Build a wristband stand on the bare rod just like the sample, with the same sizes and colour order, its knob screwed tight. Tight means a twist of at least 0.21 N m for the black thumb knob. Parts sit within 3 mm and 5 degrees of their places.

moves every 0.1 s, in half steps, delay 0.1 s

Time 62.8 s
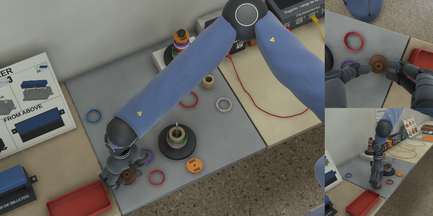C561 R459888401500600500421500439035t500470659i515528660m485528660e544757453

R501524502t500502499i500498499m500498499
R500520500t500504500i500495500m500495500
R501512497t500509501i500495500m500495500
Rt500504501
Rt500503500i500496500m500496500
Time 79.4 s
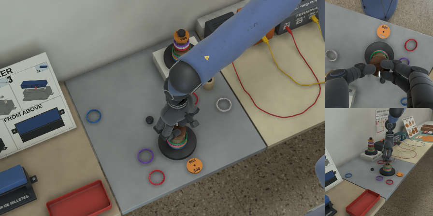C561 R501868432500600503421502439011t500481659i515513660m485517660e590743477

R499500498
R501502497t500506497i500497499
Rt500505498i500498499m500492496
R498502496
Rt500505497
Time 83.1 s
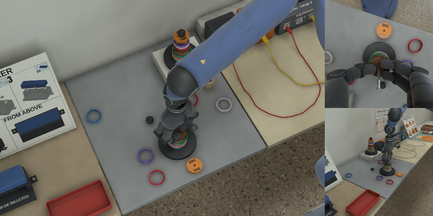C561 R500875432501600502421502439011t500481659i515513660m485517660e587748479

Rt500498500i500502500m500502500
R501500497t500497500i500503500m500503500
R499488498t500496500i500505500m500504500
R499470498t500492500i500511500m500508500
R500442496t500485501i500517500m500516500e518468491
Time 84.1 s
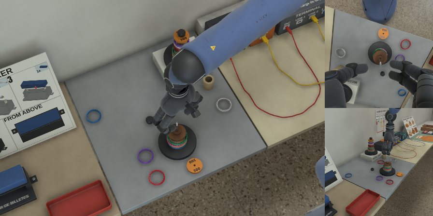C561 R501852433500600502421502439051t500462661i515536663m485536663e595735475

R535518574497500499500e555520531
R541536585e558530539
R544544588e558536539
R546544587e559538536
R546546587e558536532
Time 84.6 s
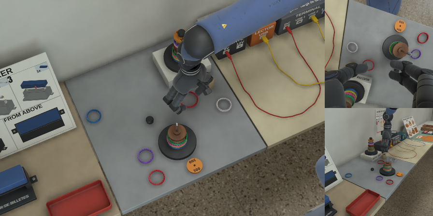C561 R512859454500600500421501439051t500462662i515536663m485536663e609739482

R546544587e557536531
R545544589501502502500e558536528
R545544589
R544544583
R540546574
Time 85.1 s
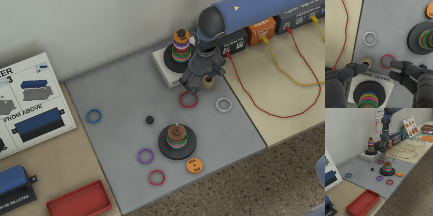C561 R524871478500600500421500439051t500462662i515536663m485536663e625748490

R526540554
R514532529e509520509
R504518509
hold
hold
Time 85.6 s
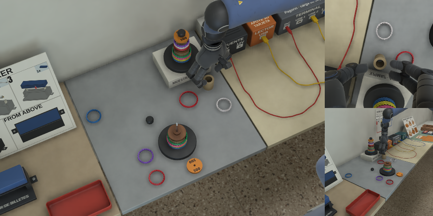C561 R529880489500600500421500439051t500462662i515536663m485536663e631755493

hold
R500500496
R501510493
R502520490
R500532491
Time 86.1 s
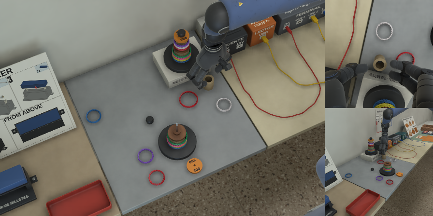C561 R529882488500600500421500439051t500462662i515536663m485536663e631755493

R499540494
R498538496
R499526498e494516505
R501512497
R501500497500500500500
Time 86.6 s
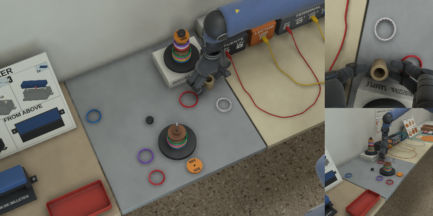C561 R529891487500600500421500439051t500462662i515536663m485536663e628760495

hold
hold
Rt500505497i500496498m500496497
Rt500513497i500488498m500488497
Ri500489498
Rt500507499i500490499m500491499
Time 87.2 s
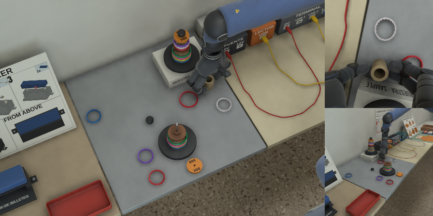C561 R529891487500600500421500439042t500467660i515532661m485532661e628760495

Ri500494499m500499499
Ri500499499m500499499
Rt500505498i500499499m500497499
Rt500507497i500497498m500494498
Rt500506497m500495498
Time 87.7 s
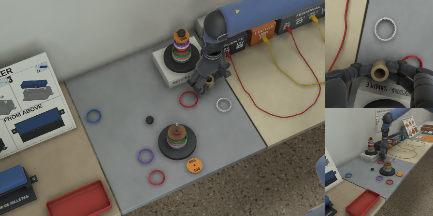C561 R529891487500600500421500439030t500473659i515525660m485527660e628760495

Ri500496498m500495498
hold
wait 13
R499496498
R499482498
R498464496
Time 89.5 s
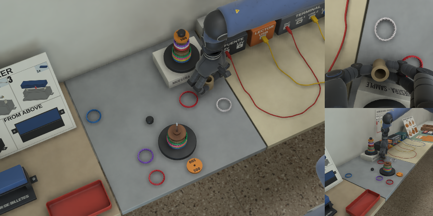C561 R529891487500600500421500439029t500474658i515524660m485526660e628760495

R500434496
R500410496e516454483
R500392496t500505498i500496498m500494498e516446479
R498388492t500506497i500495498e513444476
R493390486t500507497i500494498m500493497e508446476
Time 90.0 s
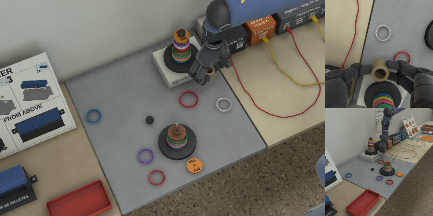C561 R529873487499600500421500439029t500474658i515524660m485526660e632751492

R489394477e500448473
R481400460e488446470
R474410446e477426456
R464426429e465430455
R458444416499498498500e457454465
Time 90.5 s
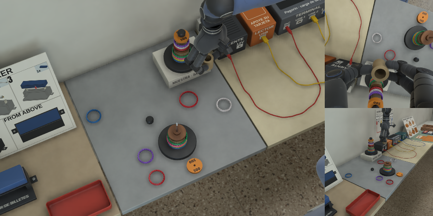C561 R525847480499600500421500439028t500475658i515524660m485526660e632734483

R453464407e449476478
R452478405e445484482
R452490403e442492486
R451494402e439496485
R450498400e436496482
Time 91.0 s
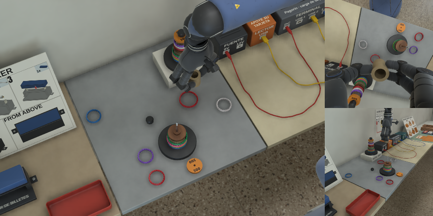C561 R513838457500600501421501439028t500475658i515524660m485526660e618725475

R452500403e434500483
R457516414e437510488
R464540429e441522497
R479570457e453540513
R492590484e465556528
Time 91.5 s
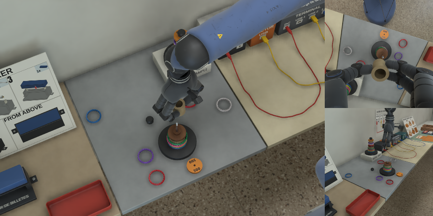C561 R502842434500600501421501439028t500475658i515524660m485526660e600725470

R501598497e473562533
R499586498e477554526
R500562496e483542519
R500536496e491526513
R500516496
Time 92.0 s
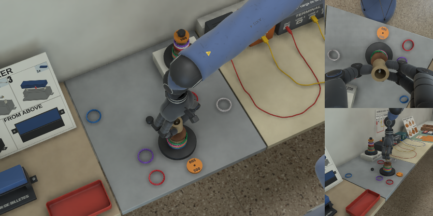C561 R501865432501600500421500439028t500475658i515524660m485526660e592737475

hold
hold
hold
R500500500496500500500
R500504504488500499500
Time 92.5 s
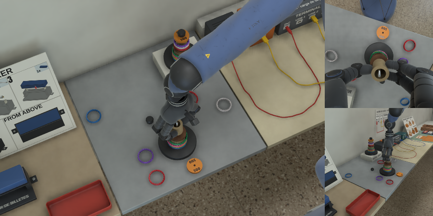C561 R501867432500600500421500439028t500475658i515524660m485526660e591739476

R499506507483500497500
R496506506484500494500
R496502502488500493500
R498502496
R501502493
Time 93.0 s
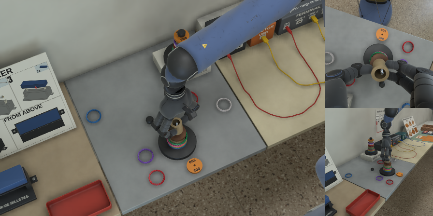C561 R500869433504599488421496439028t500475658i515524660m485526660e593744480

R504500494
R504500494503500501500
R504500494507500505500
R501502493511500508500
R502504495513502509500
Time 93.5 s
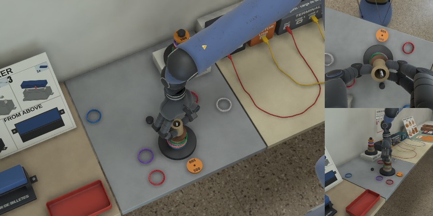C561 R501870432503599489421496439028t500475658i515524660m485526660e594744480

R502508495513500509500e500492496
R500504496510500506500
hold
R499498498
hold
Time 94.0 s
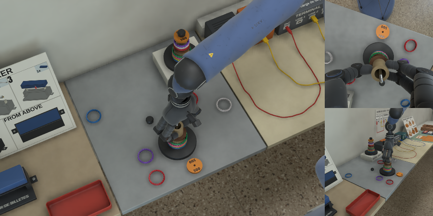C561 R501871432497600498421496439028t500475658i515524660m485526660e594742479

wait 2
Rt500503499i500497499m500496499
R499500498t500501500i500499500m500499500
Rt500498500i500502500m500502500
R501496497t500497500i500503500m500503500
R501482497t500496501i500504500m500504500
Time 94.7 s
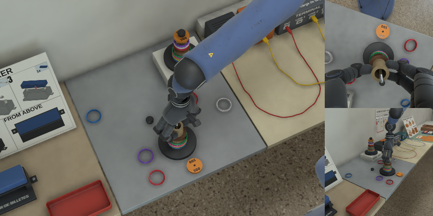C561 R501871432497600498421496439030t500474658i515525660m485527661e594743479

R498462496t500492500i500509500m500508501
R497430493t500489506i500512506m500509506
R495410485501500497500i500509505m500507505e515450475
R484422466t500495504i500505504e491452467
R470454441e462472467
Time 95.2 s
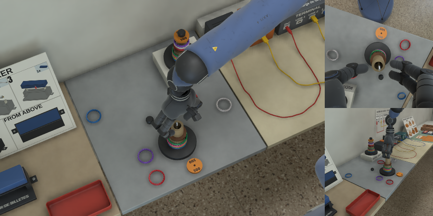C561 R501858431497600498421496439053t500462663i515537665m485537665e597735476

R457500425501500497500e433500470
R457538419e416522473
R456562417e411536476
R461568423500500500500
R467578431
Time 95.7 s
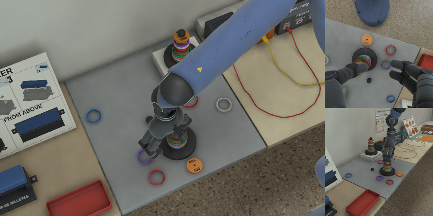C561 R491860413499600499421498439055t500461664i515538666m485538666e579735467

R470588441502500499500
R477592458e432560488
R486586471e448556494
R493562486e470544503
R499538494e485530505
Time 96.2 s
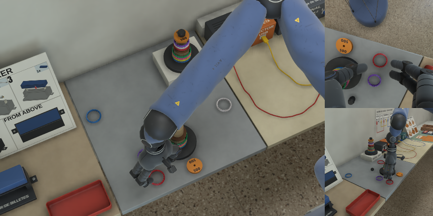C561 R484883400500600500421500439055t500461664i515538666m485538666e560749462

R501518497
hold
R499498498500500500500
hold
R498500496
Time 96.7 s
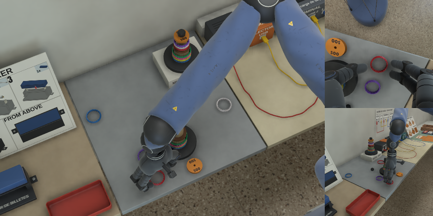C561 R484888400500600500421500439055t500461664i515538666m485538666e557752463

R499510498
R500522500
R500526500
R499524498
R499514498
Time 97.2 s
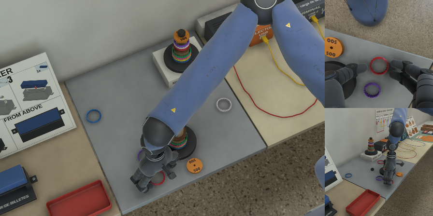C561 R483892400500600500421500439055t500461664i515538666m485538666e556755463

hold
Rt500499501
hold
Rt500502498i500496494m500496494
R498502496t500512495i500488494m500488494
R498504496i500488496
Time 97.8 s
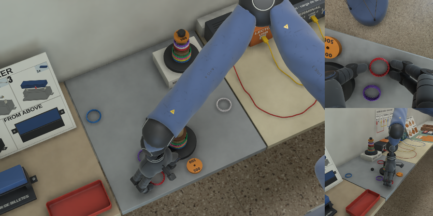C561 R483894400500600500421500439051t500462663i515536663m485535663e556757463

R501504497t500505499i500496500m500501500
R501504497t500497502i500503500m500502500
hold
hold
Rt500501498i500499499m500498499
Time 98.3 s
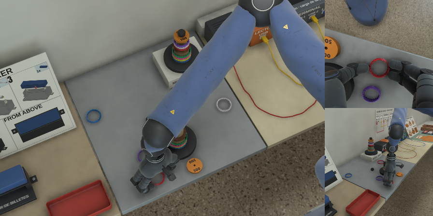C561 R483895400500600500421500439047t500464662i515533661m485534661e555757464

hold
hold
hold
Rt500501499m500498500
R501496497i500498499
R501486497
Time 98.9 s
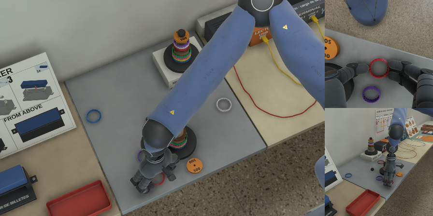C561 R483896400500600500421500439046t500464660i515533660m485533660e555758464

R499468498e509478496
R499438498e518456491
R501414497
R503400501
R503398507e539442494
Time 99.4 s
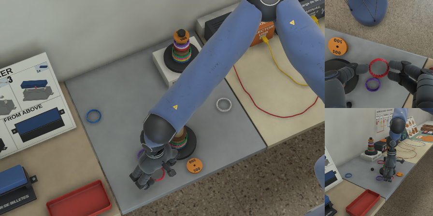C561 R483884400499600500421500439046t500464660i515532660m485533660e559749462

R509398518e547438495
R515402526e554444501
R525412543e565454511
R534426557e571462519
R541444571e576472525
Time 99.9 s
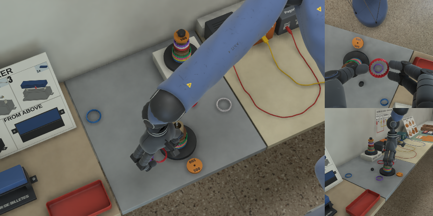C561 R487859407499600500421499439046t500464660i515532660m485533660e574734463

R545464580e575484531
R544486583e569498533
R542502578
R530532554
R516552528
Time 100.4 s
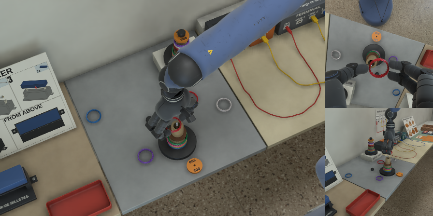C561 R498851428499600499421499439046t500464660i515532660m485533660e594730471

R504552509
R500534500
R500514496
hold
hold
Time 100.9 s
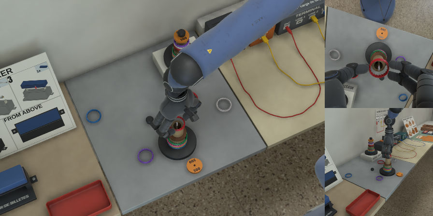C561 R500861432500600500421500439046t500464660i515532660m485533660e593737475

hold
R502500499501500506500e516500506
R503500501503500512500e528504513
R503500501503500510500
R502502499
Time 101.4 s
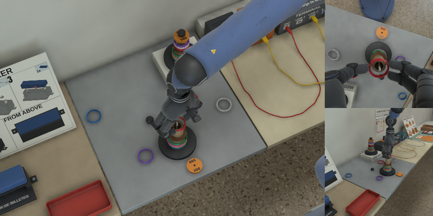C561 R501862432496600501421497439046t500464660i515532660m485533660e596736476

R498508496
R498512496
R498518496
R501524497
R501536497e492522511
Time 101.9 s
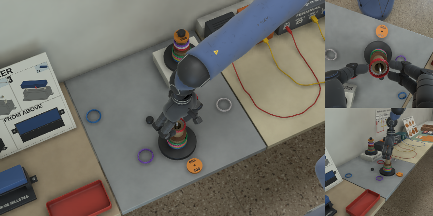C561 R501865432494600501421496439046t500464660i515532660m485533660e596739478

R499542498e487526511
R498536496e490526511
R498524496m500498499e493520508
R501510497
R501502497
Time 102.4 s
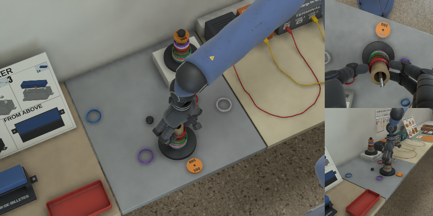C561 R501874432494600501421496439046t500464660i515532660m485533660e593744479

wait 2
Rt500501500i500499500m500499500
R499500498t500501500i500499500m500499500
Rt500499501i500502500m500502500
R498494496t500497505i500503502m500503502
R500480496t500495507i500504504m500504503
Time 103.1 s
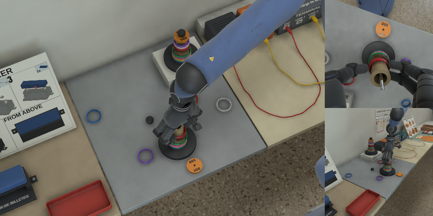C561 R501875432494600501421496439047t500463660i515533660m485533660e593744480

R501464497t500498503i500504505m500504505
R501438497t500500499i500503504e519466489
R502414499499500498500t500500499e527452483
R512404507t500501499e541450485
R529416524501500497500t500501499e556460493
